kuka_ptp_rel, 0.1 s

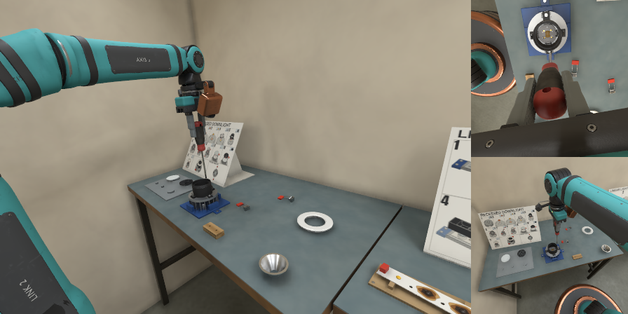R joints -27 -12 99 1 93 102, 474 212 284, 0 1 -100, 97 25 0, 31. Camera 176 -485 399, 51 81 -28, 83 -55 -11

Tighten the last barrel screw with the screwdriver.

PTP_REL {A1 -0.44, A2 0.20, A3 -0.14, A4 -0.07, A5 0.15, A6 -11.45}
GRIP(21.7)
